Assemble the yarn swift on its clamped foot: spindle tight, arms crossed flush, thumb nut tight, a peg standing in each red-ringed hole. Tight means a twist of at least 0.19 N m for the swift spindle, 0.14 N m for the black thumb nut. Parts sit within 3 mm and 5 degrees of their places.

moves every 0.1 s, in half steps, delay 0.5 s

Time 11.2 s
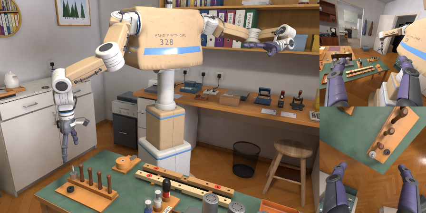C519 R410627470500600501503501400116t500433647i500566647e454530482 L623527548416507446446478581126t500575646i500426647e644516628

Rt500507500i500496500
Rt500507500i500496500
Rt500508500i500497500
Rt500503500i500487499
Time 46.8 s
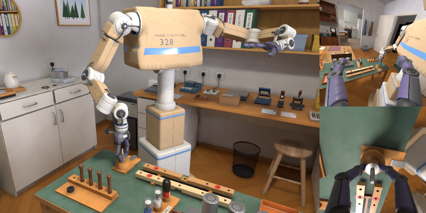C519 R460650499500600500554500584025t500478646i500520646e421563539 L623527548416507446446478581126t500575646i500426647e644516628

R498498504499612502500
R498498504500614500500
R498498504500612500500
R501498503500612500500
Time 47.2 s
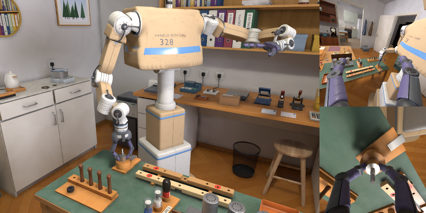C519 R460650499501600500599499516025t500479646i500521647e431568550 L623527548416507446446478581126t500575646i500426647e644516628

R501498503498612499500
R501498503498612499500
R499498502500610500500
R500498500500612500500
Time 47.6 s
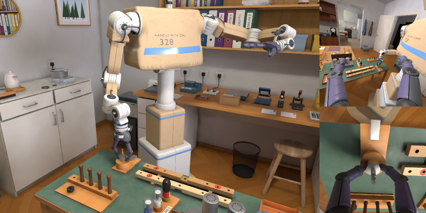C519 R459651499500600500578500437025t500480646i500522647e442570558 L623527548416507446446478581126t500575646i500426647e644516628

R500498500499606502500
R500498500499564502500
R497498501500524500500
hold
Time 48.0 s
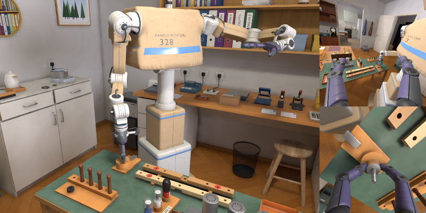C519 R459651499501600500516500401025t500480646i500522647e448570562 L623527548416507446446478581126t500575646i500426647e644516628

hold
R497498501500500500500
hold
hold
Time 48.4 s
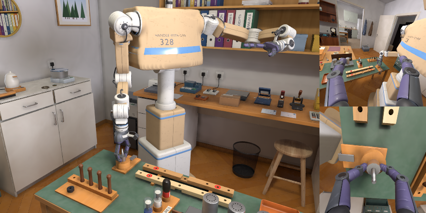C519 R460651499500600500456500410025t500480646i500522647e454570564 L623527548416507446446478581126t500575646i500426647e644516628

hold
R497498501500496500500t500509496i500482494
R497498501500486500500t500504499i500492498
R498498499500446500500t500499500i500501500
R498498499500406500500t500497500i500503500
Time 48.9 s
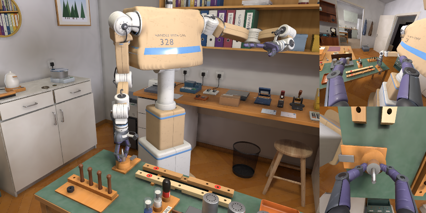C519 R460651499500600500455500411025t500480646i500522647e454570564 L623527548416507446446478581126t500575646i500426647e644516628

R500498500500388500500t500495500i500504500
R501498498500384500500i500503500
R501498498500384500500
R499500497501386498500t500498500i500500499
R498500499501384498500i500499500
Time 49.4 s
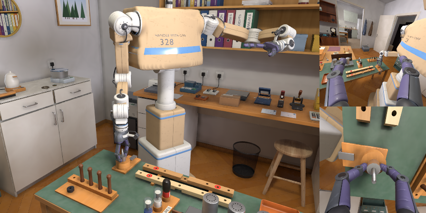C519 R459651499500600500479500402029t500479646i500524647e450570563 L623527548416507446446478581126t500575646i500426647e644516628

R498498499501386498500i500499500
R497498501500386500500
R498498499500386500500
R498498499503388499500
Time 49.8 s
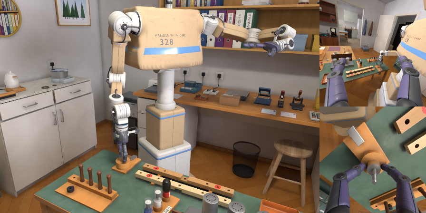C519 R460651499499600499561500420036t500475646i500528647e442570559 L623527548416507446446478581126t500575646i500426647e644516627

R498498499503388499500
R497500501503388499500
R497500501500388500500
R497498501500386500500
